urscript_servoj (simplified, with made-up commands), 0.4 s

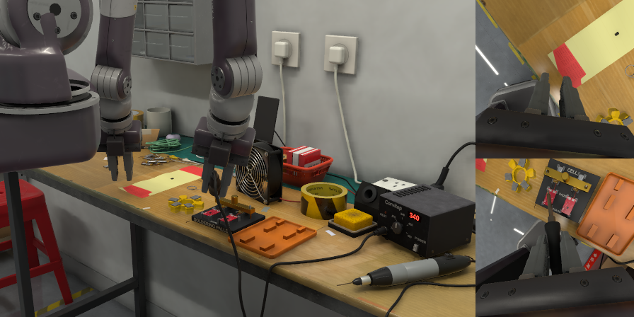R joints -14 38 27 112 98 21 43, 360 -30 107, 1 38 -93, 81 -54 -21, 22. L joints 2 14 77 98 -135 25 19, 276 265 54, 13 31 -94, 91 -41 -1, 20. Torso joints 749. Base. Camera -43 -890 451, 44 85 -30, 89 -46 0
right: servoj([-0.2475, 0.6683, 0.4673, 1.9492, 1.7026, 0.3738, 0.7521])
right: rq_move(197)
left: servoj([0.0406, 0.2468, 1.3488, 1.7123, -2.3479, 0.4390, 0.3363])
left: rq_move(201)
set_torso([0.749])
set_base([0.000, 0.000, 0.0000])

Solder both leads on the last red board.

right: servoj([-0.1344, 0.7101, 0.4528, 1.9311, 1.6333, 0.3696, 0.7494])
right: rq_move(255)
left: servoj([0.0403, 0.2460, 1.3497, 1.7127, -2.3481, 0.4402, 0.3371])
set_base([0.000, 0.000, -0.0001])
